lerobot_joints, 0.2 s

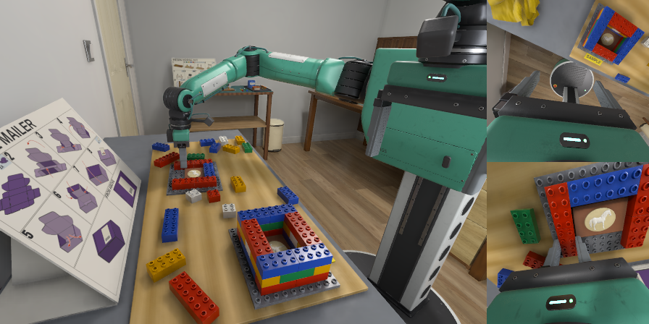R joints 107 66 -121 93 -84 74 43, 583 -477 37, 1 0 -100, 32 95 0, 30. L joints 108 40 -83 118 -69 100 -99, 454 133 259, 0 0 -100, 0 -100 0, 110. Torso joints 521. Base. Camera 799 264 389, -47 -77 -42, -86 51 3
{"right_j1.pos": 107.4, "right_j2.pos": 65.7, "right_j3.pos": -121.3, "right_j4.pos": 93.1, "right_j5.pos": -83.7, "right_j6.pos": 73.8, "right_j7.pos": 43.4, "right_grip.pos": 28, "left_j1.pos": 107.6, "left_j2.pos": 39.6, "left_j3.pos": -82.7, "left_j4.pos": 117.9, "left_j5.pos": -69.2, "left_j6.pos": 99.7, "left_j7.pos": -99.1, "left_grip.pos": 100, "t1.pos": 520.8, "forward.pos": 0.0, "left.pos": 0.0, "turn_left.pos": 0.0}

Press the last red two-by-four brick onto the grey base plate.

{"right_j1.pos": 107.2, "right_j2.pos": 65.6, "right_j3.pos": -121.4, "right_j4.pos": 92.8, "right_j5.pos": -83.3, "right_j6.pos": 73.9, "right_j7.pos": 43.2, "right_grip.pos": 41, "left_j1.pos": 107.6, "left_j2.pos": 39.6, "left_j3.pos": -82.7, "left_j4.pos": 117.9, "left_j5.pos": -69.2, "left_j6.pos": 99.7, "left_j7.pos": -99.0, "left_grip.pos": 100, "t1.pos": 520.9, "forward.pos": 0.0, "left.pos": 0.0, "turn_left.pos": 0.0}
